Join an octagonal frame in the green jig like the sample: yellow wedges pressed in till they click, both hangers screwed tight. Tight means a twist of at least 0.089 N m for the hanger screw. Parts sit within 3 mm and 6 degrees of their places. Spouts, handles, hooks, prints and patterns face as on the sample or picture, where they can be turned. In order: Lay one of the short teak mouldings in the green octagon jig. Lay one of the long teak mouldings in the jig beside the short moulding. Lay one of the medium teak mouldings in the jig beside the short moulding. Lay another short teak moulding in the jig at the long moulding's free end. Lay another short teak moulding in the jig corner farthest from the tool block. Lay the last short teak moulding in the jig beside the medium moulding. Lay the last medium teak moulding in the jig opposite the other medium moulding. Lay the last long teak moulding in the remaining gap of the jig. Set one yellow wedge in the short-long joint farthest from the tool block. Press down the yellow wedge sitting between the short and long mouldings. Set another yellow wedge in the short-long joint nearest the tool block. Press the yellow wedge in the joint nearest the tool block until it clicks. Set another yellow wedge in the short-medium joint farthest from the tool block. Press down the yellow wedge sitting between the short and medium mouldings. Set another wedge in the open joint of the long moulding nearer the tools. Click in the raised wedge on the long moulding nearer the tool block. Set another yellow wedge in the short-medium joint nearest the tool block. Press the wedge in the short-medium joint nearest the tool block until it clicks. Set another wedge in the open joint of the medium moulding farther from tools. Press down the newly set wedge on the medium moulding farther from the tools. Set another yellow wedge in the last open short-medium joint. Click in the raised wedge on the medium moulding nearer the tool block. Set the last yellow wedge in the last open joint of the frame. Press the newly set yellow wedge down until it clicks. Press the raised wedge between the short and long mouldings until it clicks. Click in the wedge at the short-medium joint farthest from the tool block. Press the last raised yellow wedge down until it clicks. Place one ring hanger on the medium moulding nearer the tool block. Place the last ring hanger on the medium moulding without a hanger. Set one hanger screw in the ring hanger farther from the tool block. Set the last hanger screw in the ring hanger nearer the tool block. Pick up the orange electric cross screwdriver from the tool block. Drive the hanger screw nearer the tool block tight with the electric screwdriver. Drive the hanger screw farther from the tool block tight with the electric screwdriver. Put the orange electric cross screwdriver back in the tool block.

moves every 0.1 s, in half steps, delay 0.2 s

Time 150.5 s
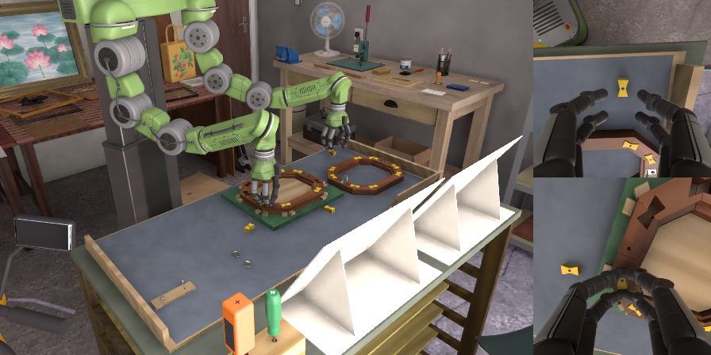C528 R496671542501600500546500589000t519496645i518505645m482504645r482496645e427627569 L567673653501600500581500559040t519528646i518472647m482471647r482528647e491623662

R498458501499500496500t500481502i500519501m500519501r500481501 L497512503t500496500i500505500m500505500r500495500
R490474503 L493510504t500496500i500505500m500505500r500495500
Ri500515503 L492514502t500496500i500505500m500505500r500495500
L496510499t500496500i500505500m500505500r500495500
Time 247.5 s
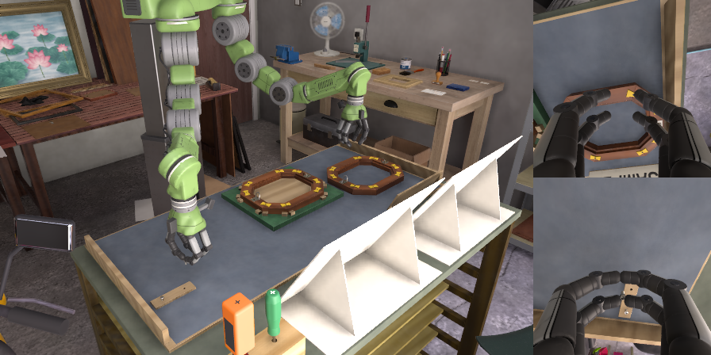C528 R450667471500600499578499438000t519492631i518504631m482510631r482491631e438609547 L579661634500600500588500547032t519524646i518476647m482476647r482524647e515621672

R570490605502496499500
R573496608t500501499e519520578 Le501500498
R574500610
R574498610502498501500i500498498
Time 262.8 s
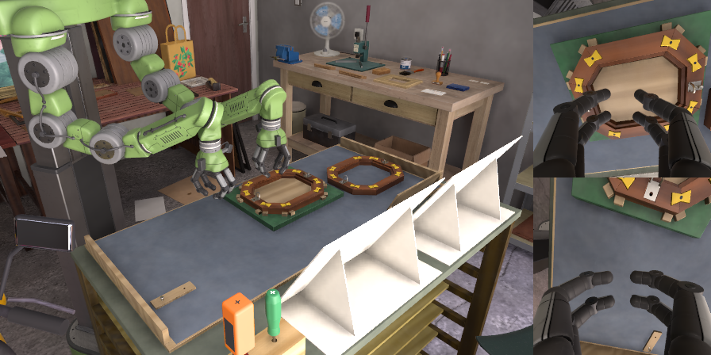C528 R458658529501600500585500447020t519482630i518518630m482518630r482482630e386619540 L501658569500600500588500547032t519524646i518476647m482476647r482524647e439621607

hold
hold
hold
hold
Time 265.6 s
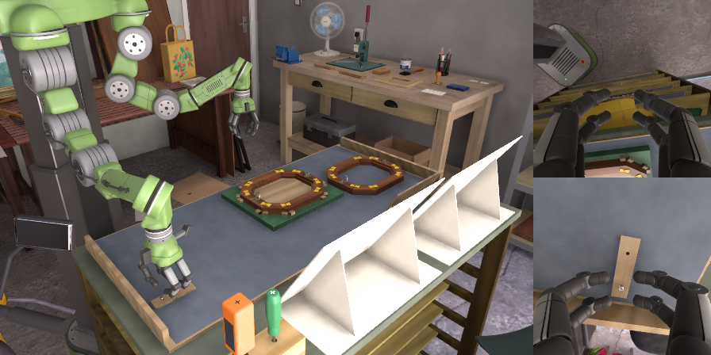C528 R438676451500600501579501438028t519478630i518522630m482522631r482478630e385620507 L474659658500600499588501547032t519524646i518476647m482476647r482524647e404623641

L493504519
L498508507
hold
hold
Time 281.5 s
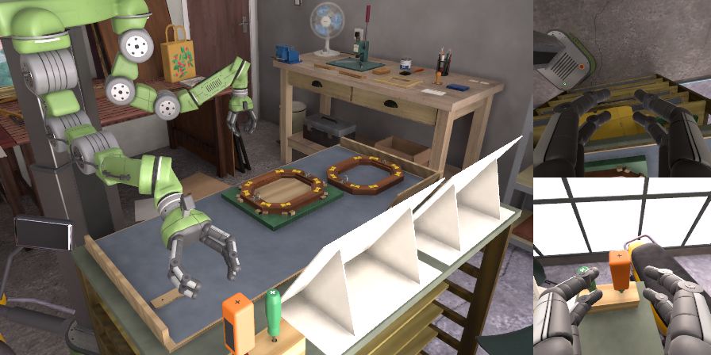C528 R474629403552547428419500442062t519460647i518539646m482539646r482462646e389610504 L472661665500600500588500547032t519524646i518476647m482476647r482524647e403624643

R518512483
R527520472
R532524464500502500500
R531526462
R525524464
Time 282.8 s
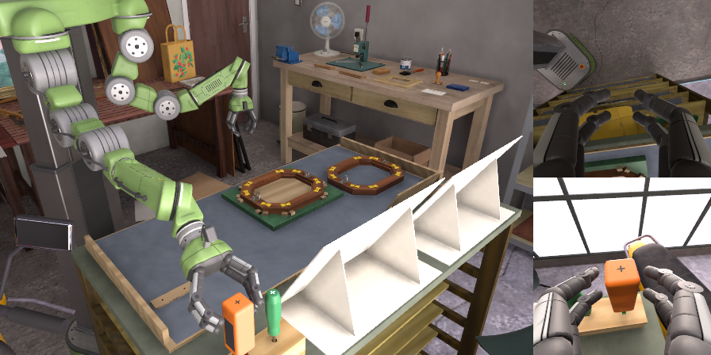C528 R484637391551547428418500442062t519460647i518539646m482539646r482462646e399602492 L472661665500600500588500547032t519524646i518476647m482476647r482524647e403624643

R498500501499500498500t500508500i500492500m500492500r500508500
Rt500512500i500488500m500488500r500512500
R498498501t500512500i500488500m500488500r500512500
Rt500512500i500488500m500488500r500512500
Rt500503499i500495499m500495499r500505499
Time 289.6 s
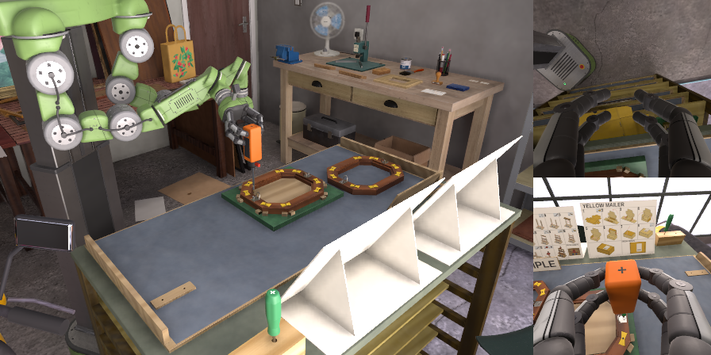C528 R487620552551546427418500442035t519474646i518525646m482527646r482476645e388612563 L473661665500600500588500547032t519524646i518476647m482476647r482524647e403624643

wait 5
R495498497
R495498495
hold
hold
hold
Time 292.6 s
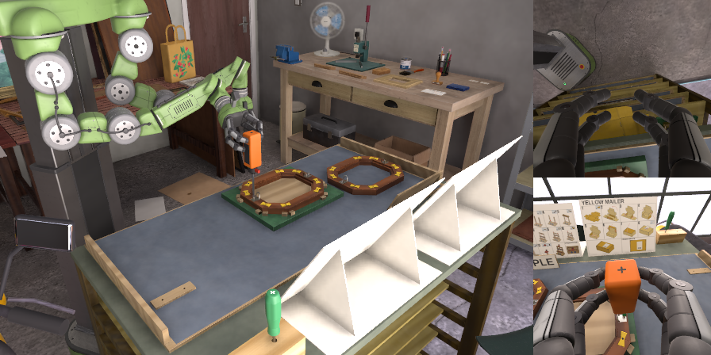C528 R486625552552545427418500442035t519474646i518525645m482527645r482476645e388615563 L472661665500600500588500547032t519524646i518476647m482476647r482524647e404624643

R498518499
hold
R497518497
hold
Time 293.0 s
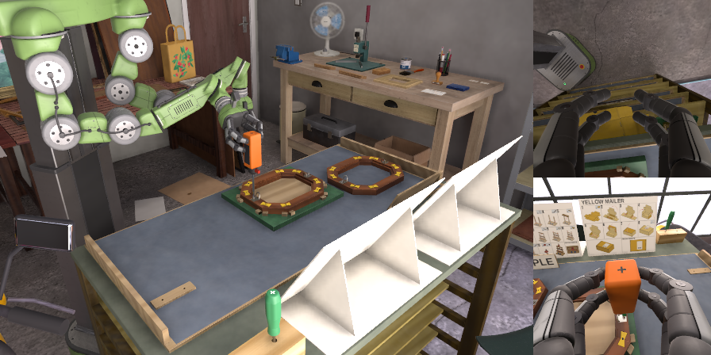C528 R486625552551545427418500442035t519474646i518525645m482527645r482476645e388615563 L472661665500600500588500547032t519524646i518476647m482476647r482524647e404624643

hold
hold
R498516499
R498516499
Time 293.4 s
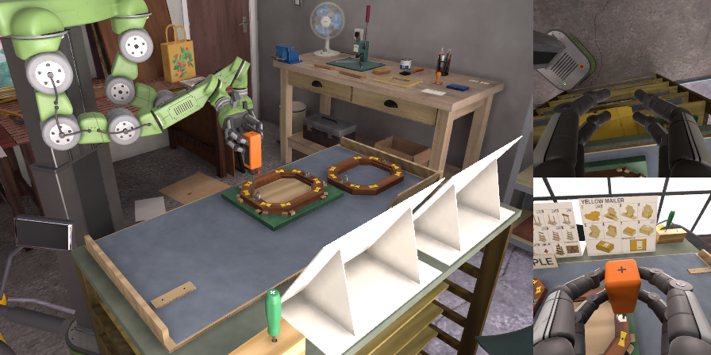C528 R486626552551545427418500442035t519474646i518525645m482527645r482476645e388615563 L472661665500600500588500547032t519524646i518476647m482476647r482524647e404624643

hold
R497516497
hold
hold
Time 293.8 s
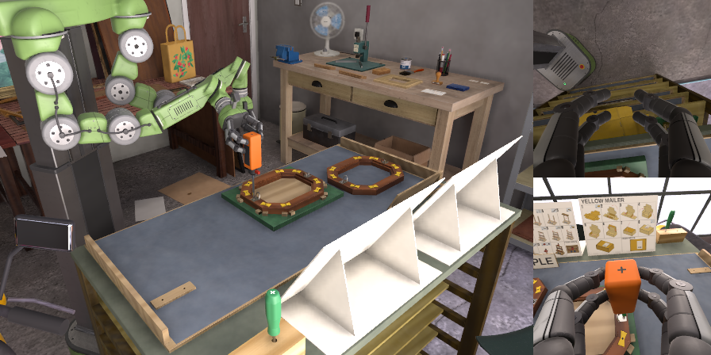C528 R486626552551545427418500442035t519474646i518525645m482527645r482476645e388615563 L472661665500600500588500547032t519524646i518476647m482476647r482524647e404624643

hold
hold
R498514499
R498514499
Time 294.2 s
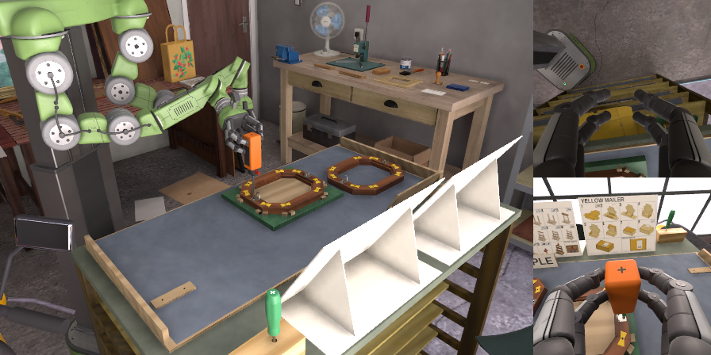C528 R486627552551545427418500442035t519474646i518525645m482527645r482476645e387615563 L472661665500600500588500547032t519524646i518476647m482476647r482524647e404624643

hold
R497514497
hold
hold
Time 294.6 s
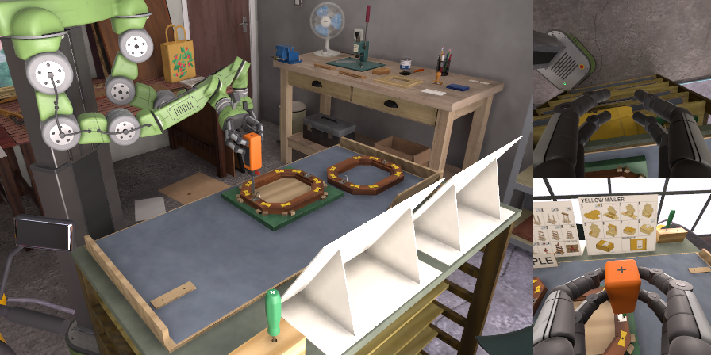C528 R486627552552545427419499442035t519474646i518525645m482527645r482476645e387615563 L472661665500600500588500547032t519524646i518476647m482476647r482524647e404624643

hold
Rt500533485i501454473m501452473r501543477
R497516497
hold
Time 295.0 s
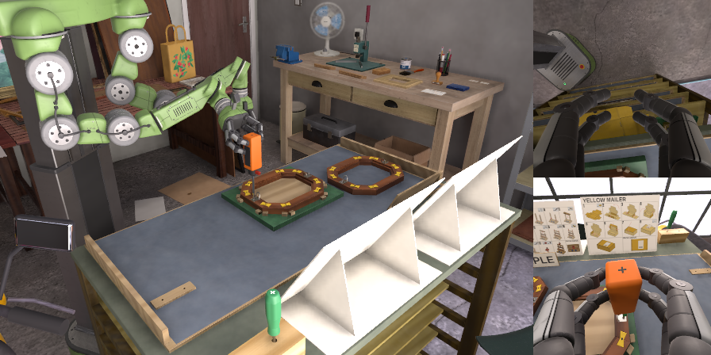C528 R487627552553545428420499441035t519474645i518525646m482528646r482476645e387616562 L472661665500600500588500547032t519524646i518476647m482476647r482524647e404624643

hold
R495508497
R495500497502504501500
R496498495502492501500
R495498495502480499500
R490496494502472499500
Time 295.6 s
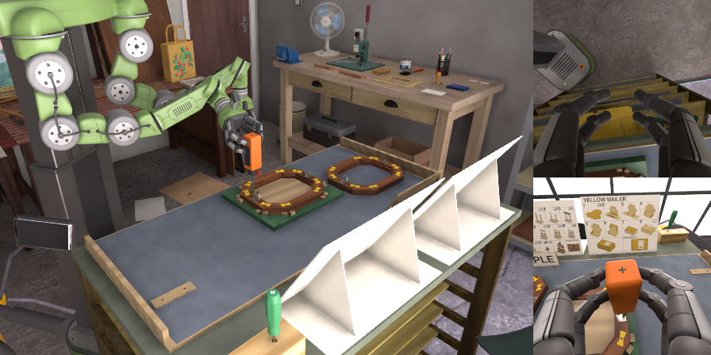C528 R487627552553546428420499440035t519474645i518525646m482527646r482476645e387616562 L472661665500600500588500547032t519524646i518476647m482476647r482524647e404624643

R490496494499472498500
R495492497499482498500
R498490499
R498482501
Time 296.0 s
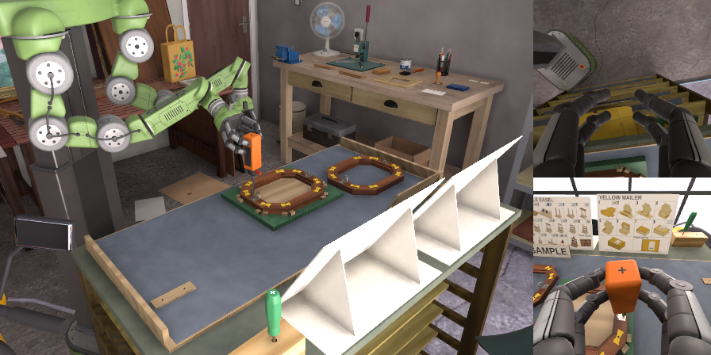C528 R486627551564546439432499427035t519474645i518525645m482527646r482476645e379619557 L472661665500600500588500547032t519524646i518476647m482476647r482524647e403624643

R498480501
R498478501
R496484499
R495490497
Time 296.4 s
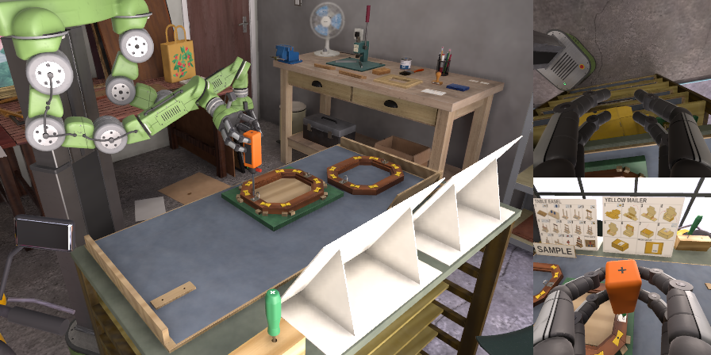C528 R486624551566546441434499425035t519474645i518525645m482527646r482476645e378619557 L473661665500600500588500547032t519524646i518476647m482476647r482524647e404624643

hold
hold
hold
hold
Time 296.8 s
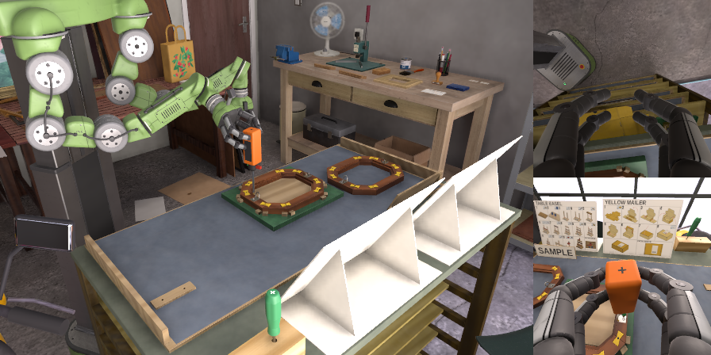C528 R486622551566546441434499425035t519474645i518525645m482527646r482476645e379618557 L472661665500600500588500547032t519524646i518476647m482476647r482524647e403624643

R496484501
R501472504500498500500
R512468513500496500500
R528476526500494500500
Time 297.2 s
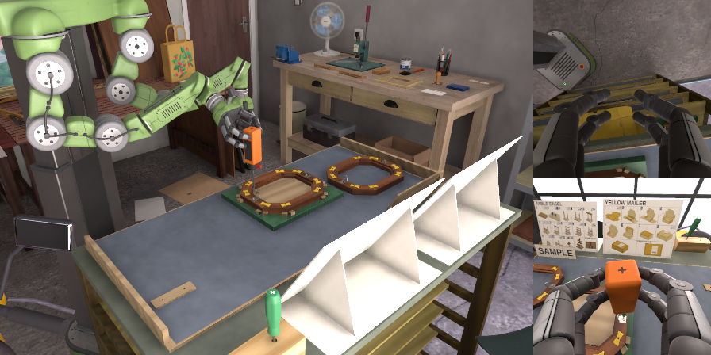C528 R487621552566546441434499425035t519474645i518525645m482527646r482476645e379618557 L473661665500600500588500547032t519524646i518476647m482476647r482524647e403624643

R550488546502490501500
R571494561502486501500
R585496576502482499500
R594496586502478499500
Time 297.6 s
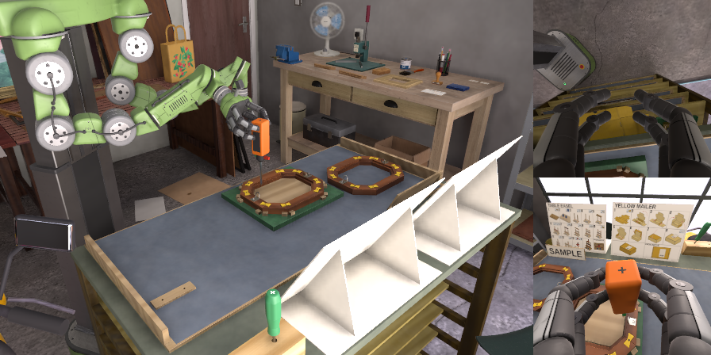C528 R495617558569547445438499422035t519474645i518525645m482527646r482476645e385615560 L472661665500600500588500547032t519524646i518476647m482476647r482524647e403624643

R598496591502478499500
R597496589500478500500
R589496581499478498500
R580498571501480498500
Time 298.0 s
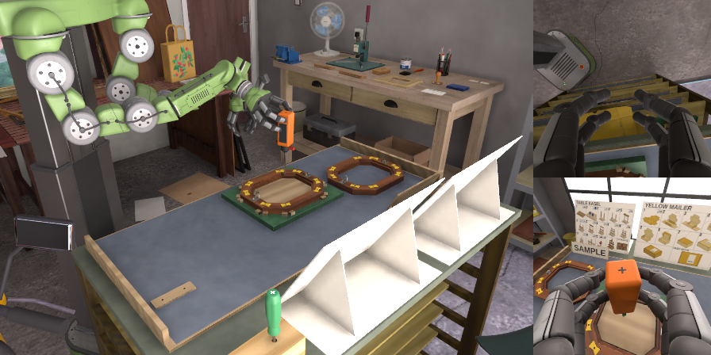C528 R515617576575548454448499414035t519474645i518525645m482527646r482476645e399608569 L473661665500600500588500547032t519524646i518476647m482476647r482524647e403624643

R561500556501484498500
R542502540501488498500
R521508523i501454473m501452472r501544476
R505512509501496498500
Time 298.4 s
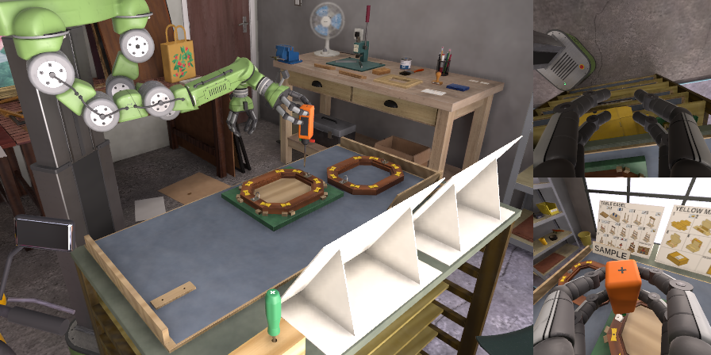C528 R531618590580547462458499409035t519474645i518525645m482527646r482476645e412598576 L473661665500600500588500547032t519524646i518476647m482476647r482524647e403624643

R496510501
R496502499
hold
hold
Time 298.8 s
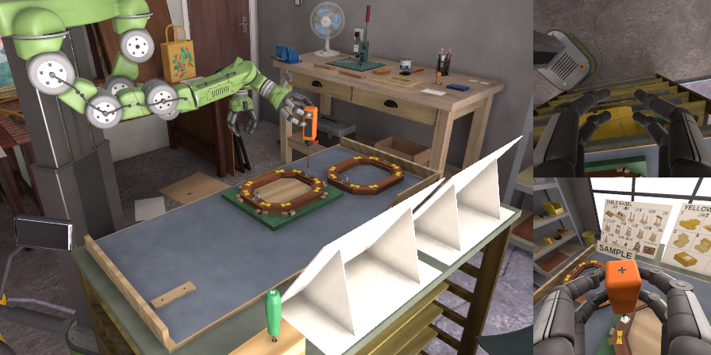C528 R533620592581547464460500408035t519474645i518525645m482527646r482476645e414597578 L473661665500600500588500547032t519524646i518476647m482476647r482524647e403624643

hold
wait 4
R497504497
R497510497
R497512497
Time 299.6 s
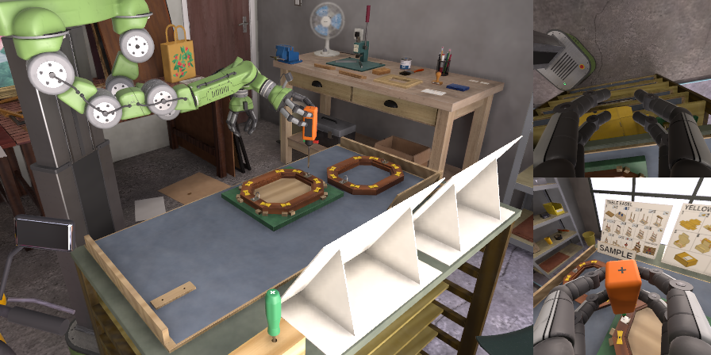C528 R533620592581547465460500408035t519474645i518525645m482527646r482476645e414597578 L473661665500600500588500547032t519524646i518476647m482476647r482524647e403624643

R495510497
R495510497
R496508499
R496506499
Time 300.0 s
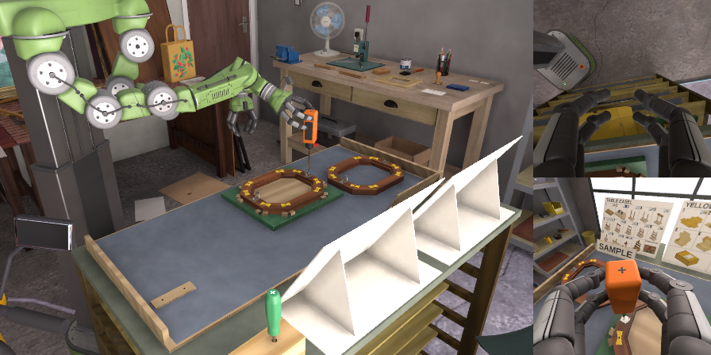C528 R533623592581547465460500408035t519474645i518525645m482527646r482476645e414598577 L473661665500600500588500547032t519524646i518476647m482476647r482524647e403624643

R496506499
R496508499
R496508499
R495512497
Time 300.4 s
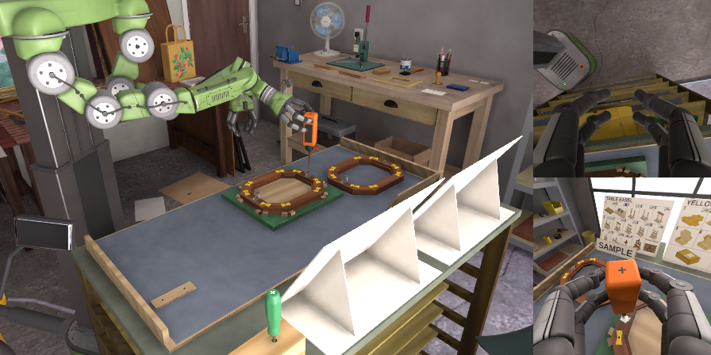C528 R533625592581546465460500408035t519474645i518525645m482527646r482476645e414599577 L473661665500600500588500547032t519524646i518476647m482476647r482524647e403624643

R497516497
R497516497
R498518499
hold
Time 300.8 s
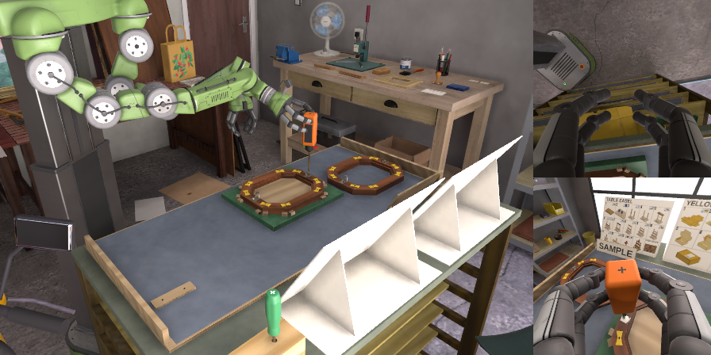C528 R533625592582546465460500408035t519474645i518525645m482527646r482476645e414599577 L472661665500600500588500547032t519524646i518476647m482476647r482524647e403624643

hold
R495518497
hold
R497518497
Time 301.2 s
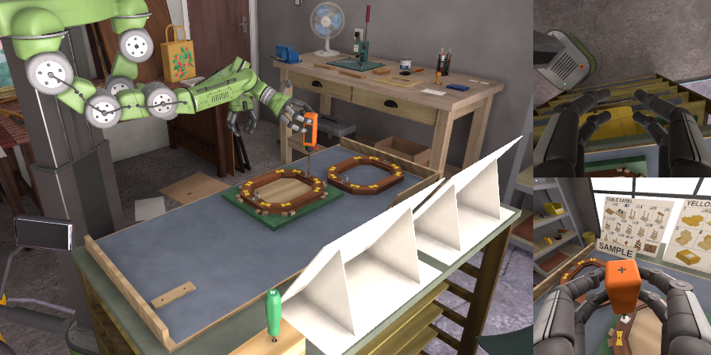C528 R533625592582546465460500408035t519474645i518525645m482527645r482476645e414599578 L472661665500600500588500547032t519524646i518476647m482476647r482524647e403624643

hold
hold
hold
hold
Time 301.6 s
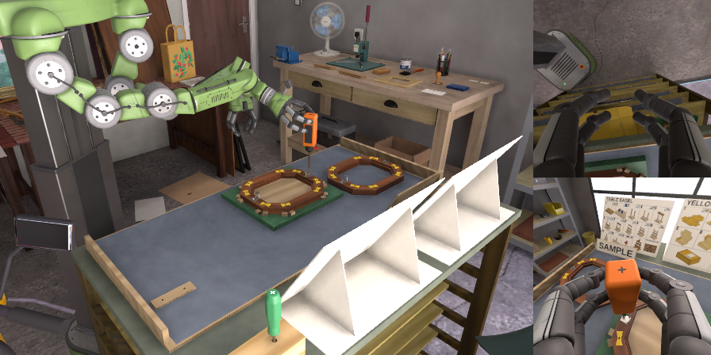C528 R533626592582546465460500408035t519474645i518525645m482527645r482476645e414599577 L472661665500600500588500547032t519524646i518476647m482476647r482524647e403624643

R495516497
R495516497
hold
R497516497
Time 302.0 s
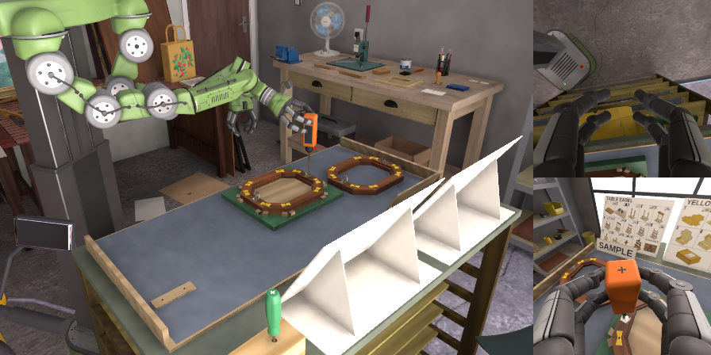C528 R533626592582546465460500408035t519474645i518525645m482527645r482476645e414600577 L472661665500600500588500547032t519524646i518476647m482476647r482524647e403624643

R497516497
hold
R495516497
hold
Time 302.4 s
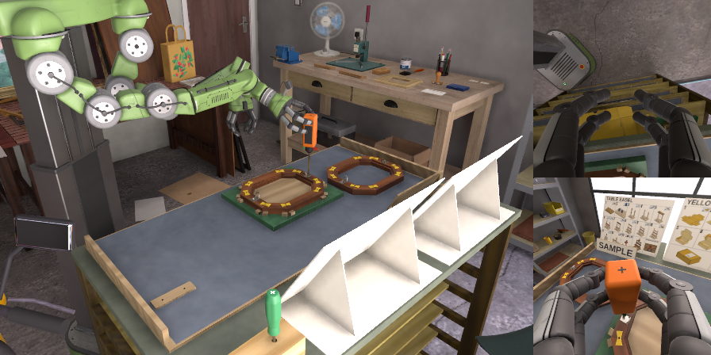C528 R533626592582546465460500408035t519474645i518525645m482527645r482476645e414600577 L472661665500600500588500547032t519524646i518476647m482476647r482524647e403624643

R497516497
R497516497
hold
R495516497
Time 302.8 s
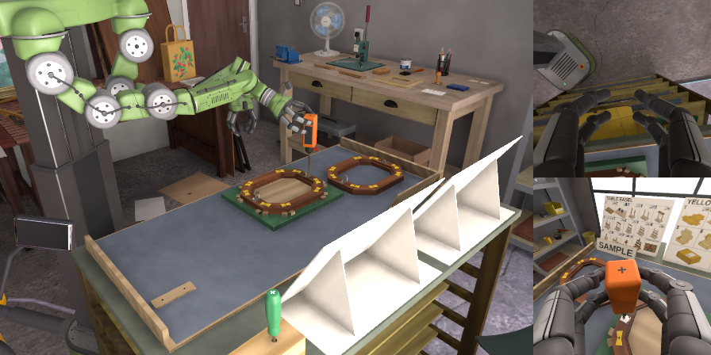C528 R533627592582546465460500408035t519474645i518525645m482527645r482476645e414600577 L472661665500600500588500547032t519524646i518476647m482476647r482524647e403624643

hold
hold
R497516497
hold
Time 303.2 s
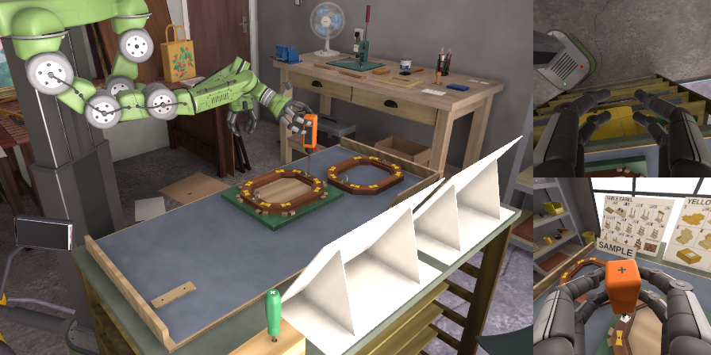C528 R533627592582546465460500408035t519474645i518525645m482527646r482476645e414600577 L472661665500600500588500547032t519524646i518476647m482476647r482524647e403624643

hold
Rt499532486i501454473m501452472r501543477
hold
hold
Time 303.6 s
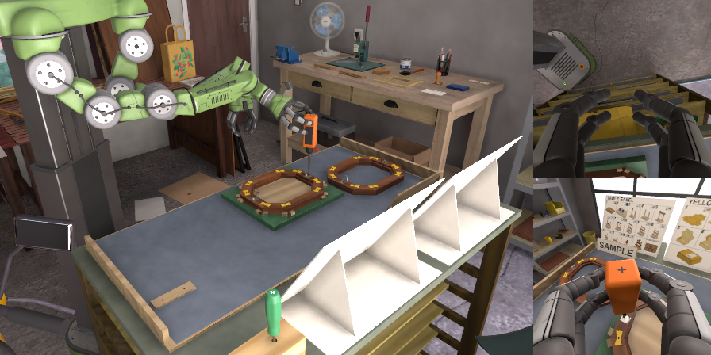C528 R533627592582546465461500408035t519474645i518525645m482527646r482476645e414600577 L472661665500600500588500547032t519524646i518476647m482476647r482524647e403624643

hold
R495518497
hold
R495512497
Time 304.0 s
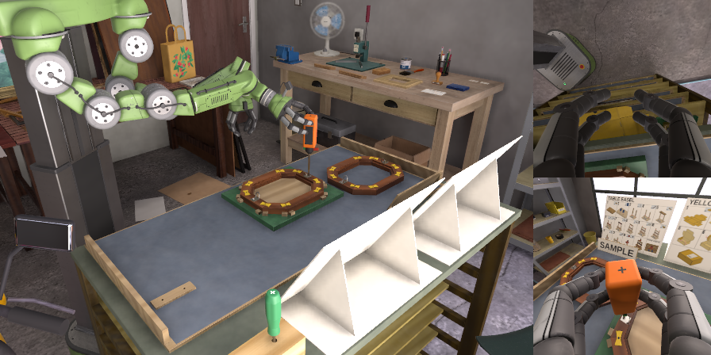C528 R534627592582545466462500408035t518474645i518525646m482527646r482476645e414600577 L472661665500600500588500547032t519524646i518476647m482476647r482524647e403624643

R495506497
R495502497501498504500
R495500495501486502500
R492498494501474502500
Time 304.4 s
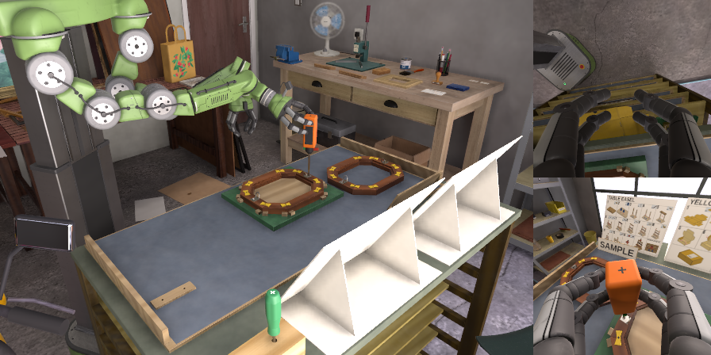C528 R533627592582546466462499407035t518474645i518525645m482527646r482476645e414600577 L472661665500600500588500547032t519524646i518476647m482476647r482524647e403624643

R492498492502470499500
R494496493502476499500
R496492495500488500500
R498486499500496500500
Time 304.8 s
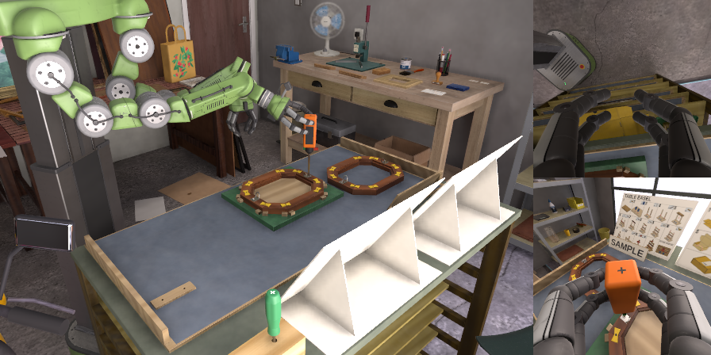C528 R533627592587547482480500402035t518474645i518525645m482527646r482476645e409605571 L472661665500600500588500547032t519524646i518476647m482476647r482524647e403624643

R498480501
R496478499
R496478499
R495484497
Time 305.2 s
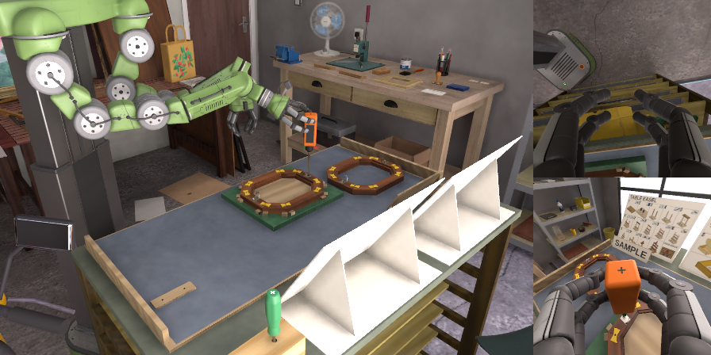C528 R533625592587547485483500401035t518474645i518525645m482527646r482476645e408606570 L473661665500600500588500547032t519524646i518476647m482476647r482524647e403624643

R495490497
hold
hold
hold
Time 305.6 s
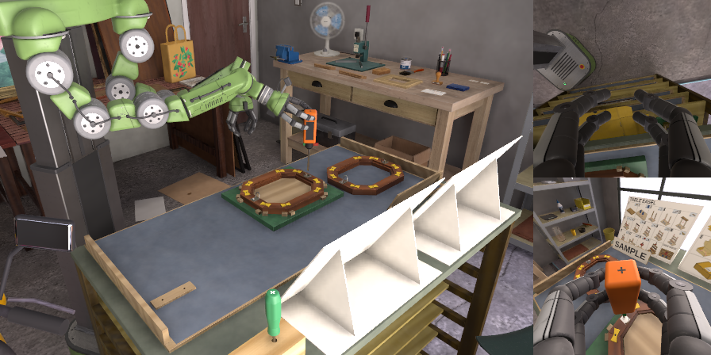C528 R533622591587547485483500401035t518474645i518525645m482527646r482476645e408605570 L473661665500600500588500547032t519524646i518476647m482476647r482524647e403624643

R496484499
R495468495
R487446483500502500500
R480436466501504502500
R470442442501508502500
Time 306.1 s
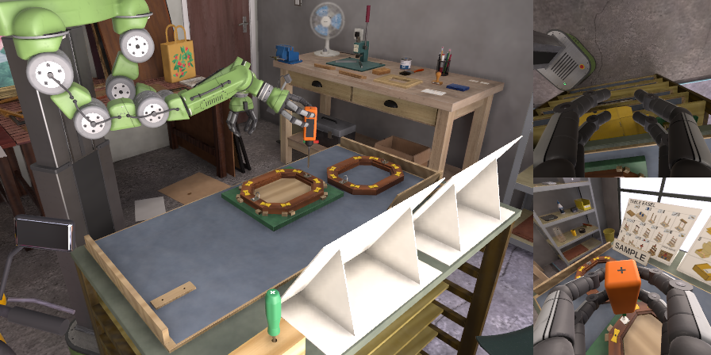C528 R533619591587547485483500401035t518474645i518525645m482527646r482476645e409604570 L473661665500600500588500547032t519524646i518476647m482476647r482524647e403624643

R460460422503510503500
R453480403501512504500
R448490388501514504500
R446498378501514504500
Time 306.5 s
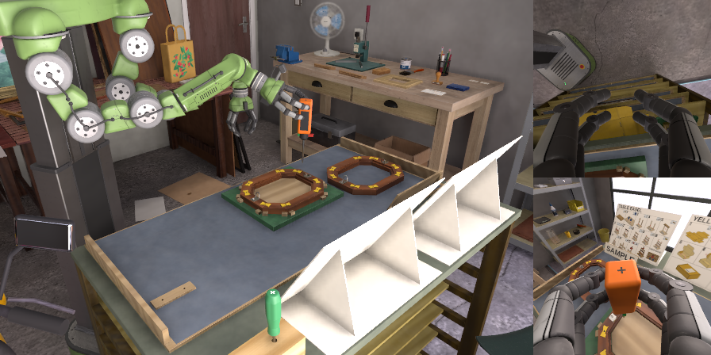C528 R527609579585549481478500402035t518474645i518525645m482527646r482476645e405603565 L473661665500600499588500547032t519524646i518476647m482476647r482524647e403624643

R445498376501516504500
R448498377501516504500
R450498377501516504500
R453498376501516504500
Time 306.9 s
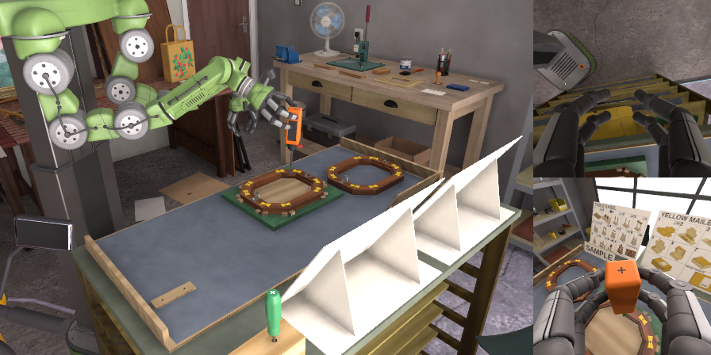C528 R516609554582551473468501405035t518474645i518525645m482527646r482476645e397608556 L473661665500600500588500547032t519524646i518476647m482476647r482524647e403624643

R455498373501518504500
R457500375501518504500
R457500375501516502500
R459498374499516502500
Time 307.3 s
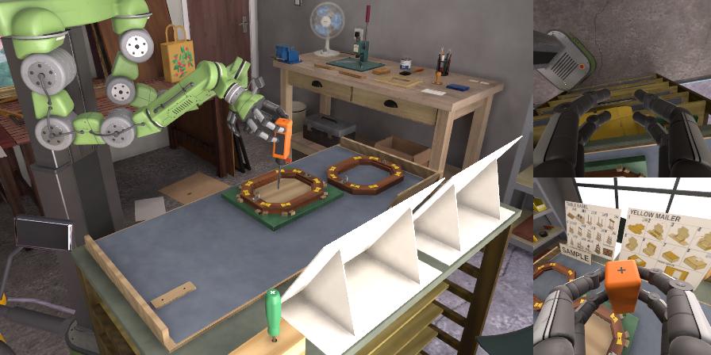C528 R507609529577553465458501409035t518474645i518525645m482527646r482476645e391610547 L473661665500600500588500547032t519524646i518476647m482476647r482524647e403624643

R461498374499516502500
R464496375500516500500
R466498375500516500500
R467496374498516501500e499492465
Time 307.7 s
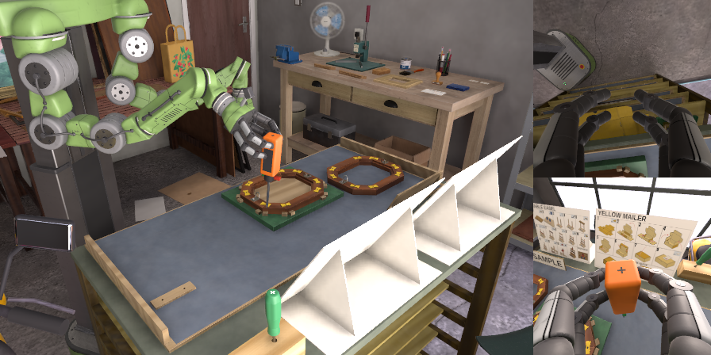C528 R500609503572555457449500414035t518474645i518525645m482527646r482476645e387611540 L473661665500600500588500547032t519524646i518476647m482476647r482524647e403624643

R469496374498516501500e503488464
R472498375498516499500
R474498374498518499500
R476498374498516499500
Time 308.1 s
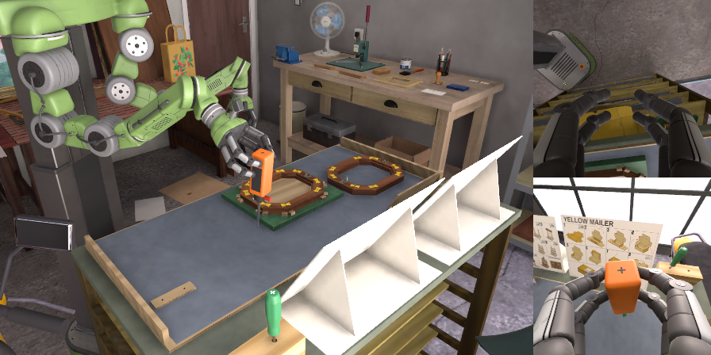C528 R494609477567554450440500420035t518474645i518525645m482527646r482476645e387610533 L473661665500600500588500547032t519524646i518476647m482476647r482524647e403624643

R478496373498516499500
R480496373498516499500
R482496372497516497500
R484496374497516497500
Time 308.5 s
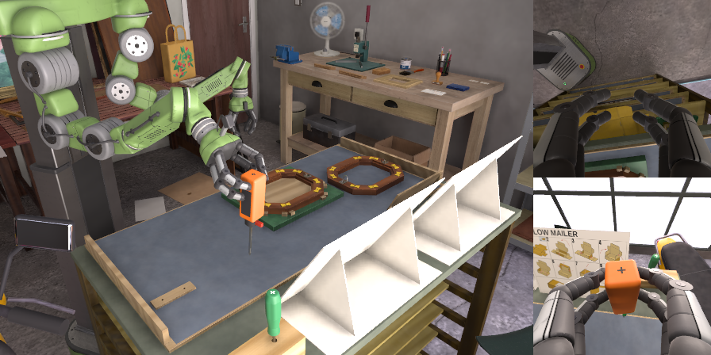C528 R489609451561553442431499427035t518474645i518525645m482527646r482476645e389609523 L473661665500600500588500547032t519524646i518476647m482476647r482524647e403624643

R486496373497516497500
R488494375495514497500
R490496374495514495500
R493496377495514495500
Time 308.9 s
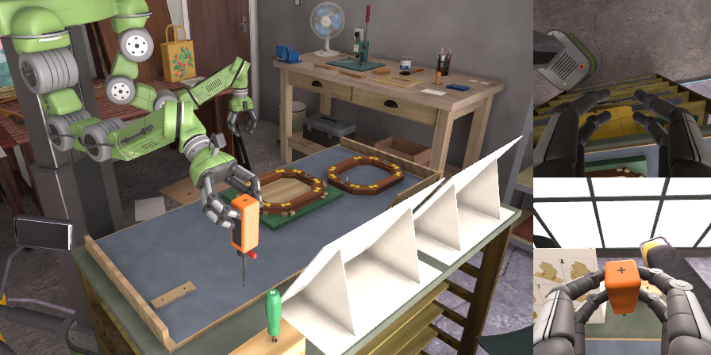C528 R487609424555552435424499435035t518474645i518525645m482527646r482476645e394604511 L472661665500600500588500547032t519524646i518476647m482476647r482524647e403624643

R495496383496514495500
R496498404496510495500
R498504426495508497500
R498518455497506497500
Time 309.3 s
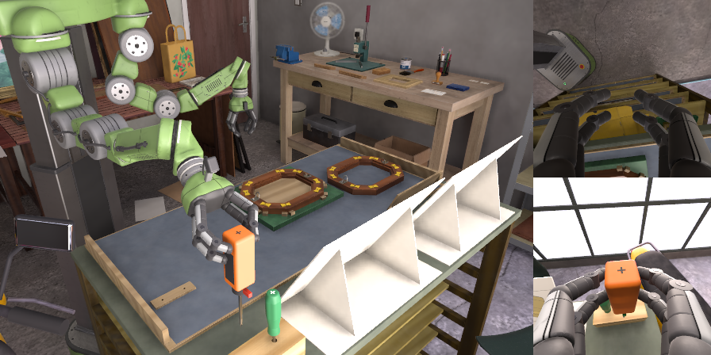C528 R485609398550549428418500443035t518474645i518525645m482527646r482476645e399597498 L472661665500600500588500547032t519524646i518476647m482476647r482524647e403624643

R499526475t501532485i499454472m499452471r499544476
R500530494
R501518502498500501500
R500508506
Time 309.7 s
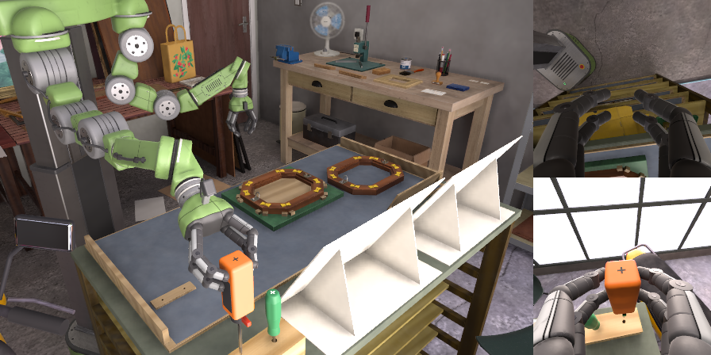C528 R485615388548547426416501446035t518474645i518525645m482526645r482475645e402593491 L472661665500600500588500547032t519524646i518476647m482476647r482524647e403624643

hold
hold
hold
R497496503
R497494505
